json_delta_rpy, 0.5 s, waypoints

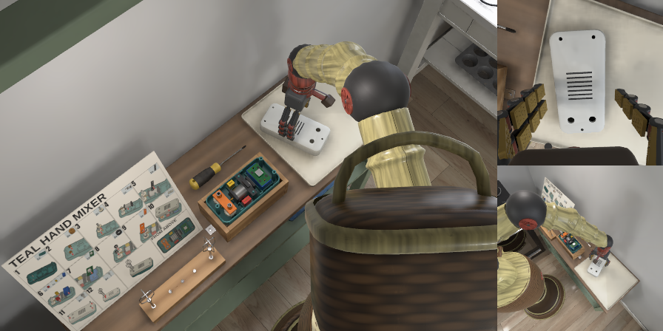R 637 -33 79, 0 1 -100, 66 -75 -1, 105. Base. Camera -38 339 1439, 39 -13 -91, -33 -94 -1

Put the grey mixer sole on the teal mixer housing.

{"arm": {"position": {"x": -2.1, "y": 0.8, "z": -48.0}, "rotation": {"roll": -0.3, "pitch": -0.8, "yaw": 0.4}}, "base": {"forward": -0.1, "left": -0.1, "turn_left": 0.0}}
